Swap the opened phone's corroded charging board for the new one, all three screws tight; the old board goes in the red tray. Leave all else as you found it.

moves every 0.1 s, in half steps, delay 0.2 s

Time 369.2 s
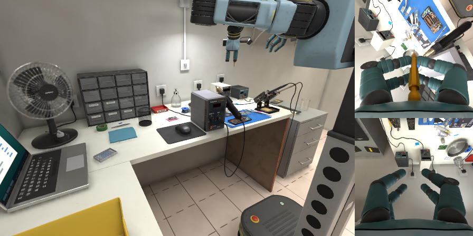C523 R645510551474582551411500455030t518477631i519523631m481523631r481477631e723506521 L574528507508593535473536411005t519511608i519490609m481494607r481506607e524474430

L580610521466508508500
L578610521470508508500
L571610519472508508500
L563608516478506505500
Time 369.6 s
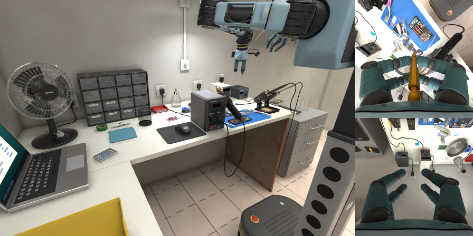C523 R645509551474582551411500455030t518477631i519523631m481523631r481477631e723506521 L587545511504599515468515407005t519511608i519490609m481494607r481506607e534478451

L551608511484504505500
L539604508490502503500
L526602504494502500500
L520600503
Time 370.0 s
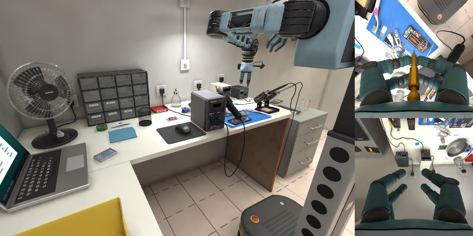C523 R645509551474582551411500455030t518477631i519523631m481523631r481477631e723506521 L597563513500600502464502407005t519511608i519490609m481494607r481506607e545487462

L514600503
L512600501
L510600501
L510600501
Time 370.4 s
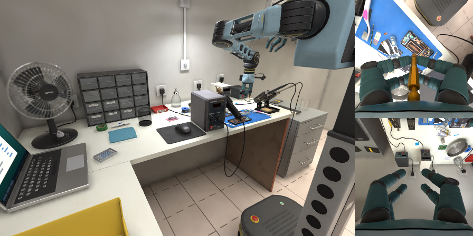C523 R645509551474582551411500455030t518477631i519523631m481523631r481477631e723506521 L601579514500600499464499407005t519511608i519490609m481494607r481506607e551495466

L510594501
L506568500
L502538500
hold
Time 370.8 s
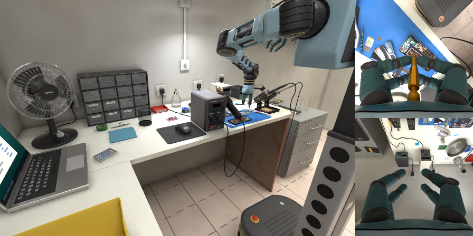C523 R645509551474582551411500455030t518477631i519523631m481523631r481477631e723506521 L603595515500600499464499407005t519511608i519490609m481494607r481506607e557504467

L498504498
L498500498502500500500
hold
L508504503t500496498i500506496m500504497r500496497
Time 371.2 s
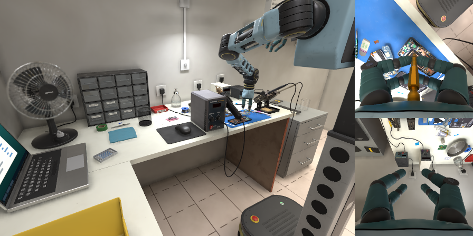C523 R645509551474582551411500455030t518477631i519523631m481523631r481477631e723506521 L603598515500600500464500407005t519511608i519490609m481494607r481506607e557505467

L525512516m500503498r500497498
L540522527t500497498i500505497
L548526535m500502498r500498498
L542528529
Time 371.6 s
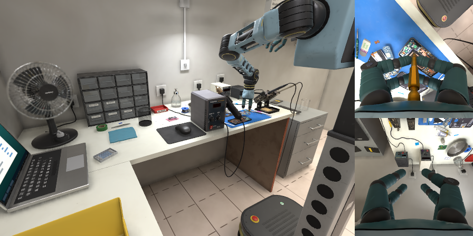C523 R645509551474582551411500455030t518477631i519523631m481523631r481477631e723506521 L605599516500600500464500407005t519511609i519490609m481494607r481506607e561507468

L529528518t500497499m500502499r500498499
L514524507i500504497
L504520502
L500514498
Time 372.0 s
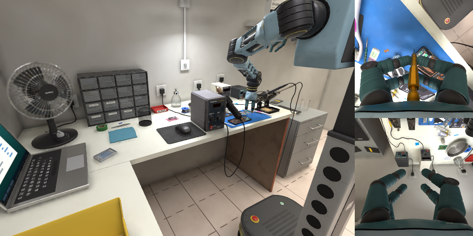C523 R645510551474582551411500455030t518477631i519523631m481523631r481477631e723506521 L611604521500600499464499407005t519511609i519490609m481494608r481506608e569511470

L498512498
hold
hold
L500504498
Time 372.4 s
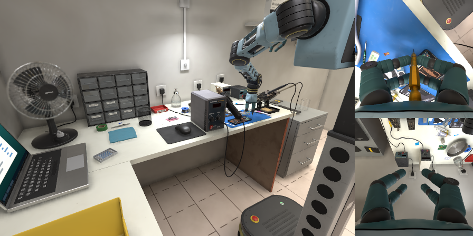C523 R645509551474582551411500455030t518477631i519523631m481523631r481477631e723506521 L612606521500600500464500407005t519510609i519489609m481494608r481506608e571512469

hold
hold
hold
L500498498
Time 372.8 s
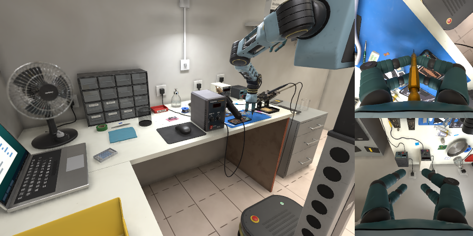C523 R645509551474582551411500455030t518477631i519523631m481523631r481477631e723506521 L612606521500600500464500407005t519510609i519489608m481494608r481506608e571512469

hold
hold
hold
hold
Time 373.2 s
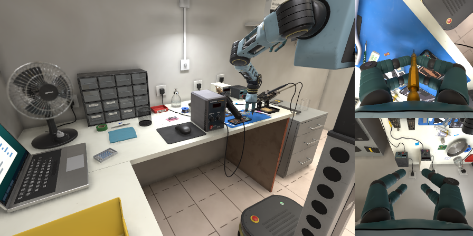C523 R645510551474582551411500455030t518477631i519523631m481523631r481477631e723506521 L612606521500600500464500407005t519510609i519489608m481494608r481506608e571512469

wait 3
Li500504499m500502499
Lt500499499i500502499m500501499r500499499
Lt500501500i500499500m500499500r500501500
Lt500503500i500498500m500497500r500503500
Lt500504500i500496500m500496500r500504500
hold
Lt500501500m500495500r500505500
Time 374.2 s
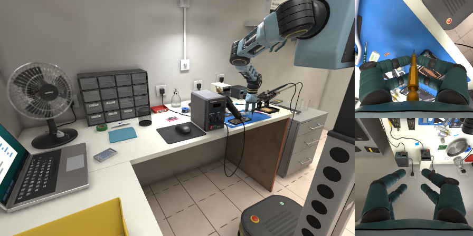C523 R645509551474582551411500455030t518477631i519523631m481523631r481477631e723506521 L612606521500600500464500407008t519512609i519488609m481492608r481508608e571512469

Li500500499
Li500501500m500496501r500504501
Lr500502501
L498502496
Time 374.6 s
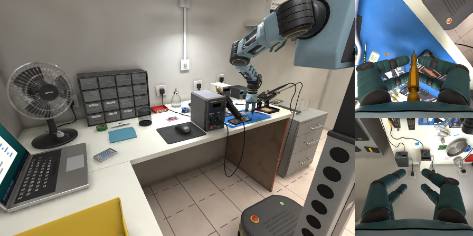C523 R645509551474582551411500455030t518477631i519523631m481523631r481477631e723506521 L612606521500600500464500407012t519514609i519486609m481486609r481514609e571512469

L496504496t500501500
hold
hold
Li500499500
hold
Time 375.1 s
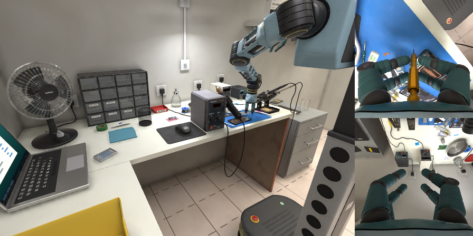C523 R645509551474582551411500455030t518477631i519523631m481523631r481477631e723506521 L611607521500600500464500407013t519515609i519486609m481486609r481514609e571512469

hold
Lt500495500i500505500m500505500r500495500
Li500505500
Lt500495500i500505500m500505500r500495500
Lt500499500i500499500m500505500r500495500
Lt500501500m500505500r500495500
Li500499499m500505500r500495500
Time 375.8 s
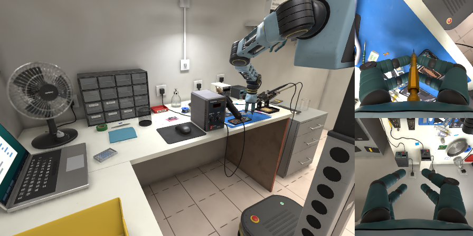C523 R645509551474582551411500455030t518477631i519523631m481523631r481477631e723506521 L611607521500600500464500407006t519511609i519488610m481490609r481510609e571512469

Lt500498499i500504498m500501499r500499499
Lt500495497i500507496m500503496r500497496
Lt500493496i500510494m500506494r500494494
hold
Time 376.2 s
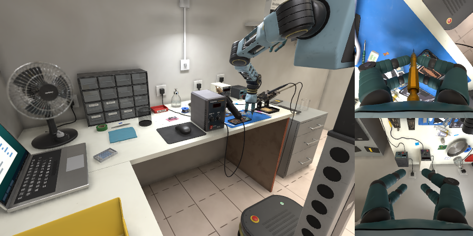C523 R645509551474582551411500455030t518477631i519523631m481523631r481477631e723506521 L611607521500600500464500407006t519511609i519488609m481493609r481507609e571512469

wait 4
L500488498
L498478494t500496498i500507496m500504497r500496497
L487474483
L476480469m500503498r500497498
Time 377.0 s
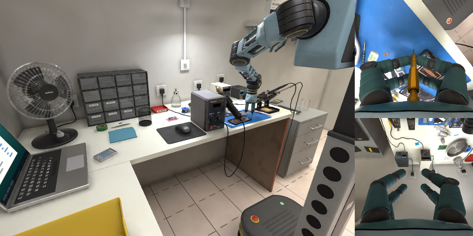C523 R645509551474582551411500455030t518477631i519523631m481523631r481477631e723506521 L611606521500600500464500407004t519510609i519489609m481494607r481506607e571512469

L472492464i500506496
L474502470t500496497
L485504479
L493504488
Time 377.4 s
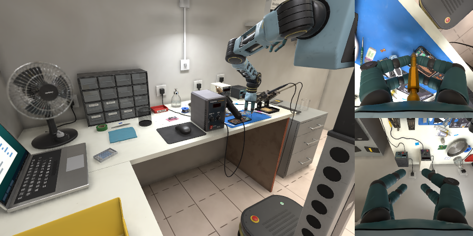C523 R645509551474582551411500455030t518477631i519523631m481523631r481477631e723506521 L609603518500600500464500407005t519510609i519489609m481494608r481506608e565509468

hold
Lt500497498
hold
hold
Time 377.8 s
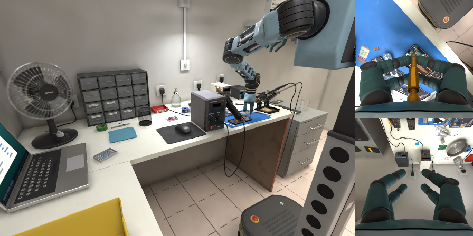C523 R645510551474582551411500455030t518477631i519523631m481523631r481477631e723506521 L607604516500600500464500407005t519510609i519489609m481494608r481506608e562509467

hold
hold
L498500498
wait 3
L500500496
L500502494
hold
hold
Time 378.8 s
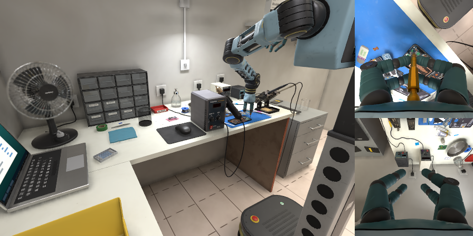C523 R645509551474582551411500455030t518477631i519523631m481523631r481477631e723506521 L607604516500600500464500407005t519510609i519489609m481494608r481506608e562509467

hold
L502498496
L502496498
hold
L502498498
hold
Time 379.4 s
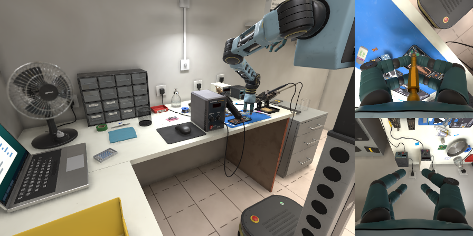C523 R645509551474582551411500455030t518477631i519523631m481523631r481477631e723506521 L607605515500600500464500407005t519510609i519489609m481494608r481506608e562509467

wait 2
L498502498
L498504498
hold
L500504498
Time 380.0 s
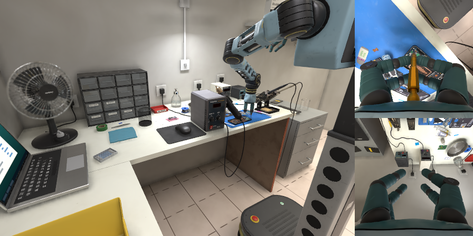C523 R645509551474582551411500455030t518477631i519523631m481523631r481477631e723506521 L607605516500600500464500407005t519510609i519489609m481494608r481506608e563510467

hold
hold
hold
L497502490500464500500t500495497i500507495m500505497r500495497
L497502484500426500500t500495496i500508494m500505496r500495496
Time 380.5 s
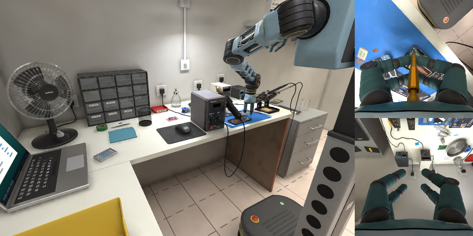C523 R645509551474582551411500455030t518477631i519523631m481523631r481477631e723506521 L607605516500600500464500407005t519510609i519489609m481494608r481506608e563510467

L497502478500396500500
L498502476500384500500
L502502476500378500500t500495497r500495496
L506502476500378500500m500505496
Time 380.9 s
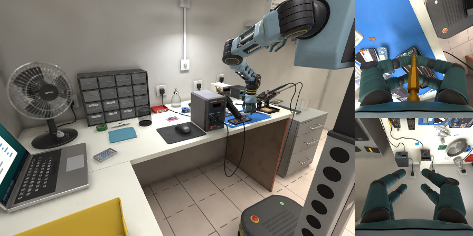C523 R645510551474582551411500455030t518477631i519523631m481523631r481477631e723506521 L607605514500600500500500400004t519510609i519489609m481494607r481506607e562510467

L511502477500378500500
L513502481500384500500
L509502485500414500500
hold
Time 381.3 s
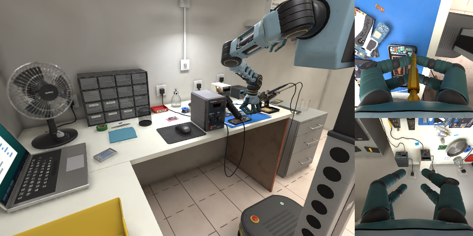C523 R645509551474582551411500455030t518477631i519523631m481523631r481477631e723506521 L608605510500600500567500426004t519510609i519489609m481494607r481506607e559513464

L502502494
hold
hold
hold
